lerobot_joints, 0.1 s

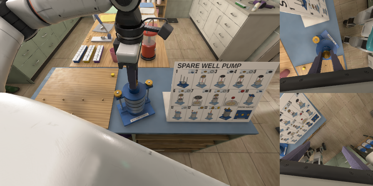R joints 147 70 -115 101 -66 115 -119, 361 -399 1201, 0 0 -100, -48 -88 0, 128. L joints 95 42 -79 118 100 -101 2, 380 155 1056, 0 0 -100, -96 -27 0, 31. Torso joints 405. Base. Head 23 54. Camera 137 28 1364, 54 23 -81, 39 -92 0
{"right_j1.pos": 147.1, "right_j2.pos": 70.2, "right_j3.pos": -115.5, "right_j4.pos": 101.1, "right_j5.pos": -65.8, "right_j6.pos": 114.7, "right_j7.pos": -119.5, "right_grip.pos": 100, "left_j1.pos": 95.2, "left_j2.pos": 42.5, "left_j3.pos": -79.2, "left_j4.pos": 117.5, "left_j5.pos": 100.0, "left_j6.pos": -100.8, "left_j7.pos": 1.9, "left_grip.pos": 24, "t1.pos": 404.9, "forward.pos": 0.0, "left.pos": 0.0, "turn_left.pos": 0.0, "pan.pos": 22.8, "tilt.pos": 54.4}

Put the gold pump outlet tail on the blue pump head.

{"right_j1.pos": 147.1, "right_j2.pos": 70.2, "right_j3.pos": -115.5, "right_j4.pos": 101.1, "right_j5.pos": -65.8, "right_j6.pos": 114.7, "right_j7.pos": -119.5, "right_grip.pos": 100, "left_j1.pos": 95.0, "left_j2.pos": 42.6, "left_j3.pos": -79.3, "left_j4.pos": 117.6, "left_j5.pos": 99.8, "left_j6.pos": -100.7, "left_j7.pos": 1.8, "left_grip.pos": 17, "t1.pos": 404.9, "forward.pos": 0.0, "left.pos": 0.0, "turn_left.pos": 0.0, "pan.pos": 22.7, "tilt.pos": 54.3}
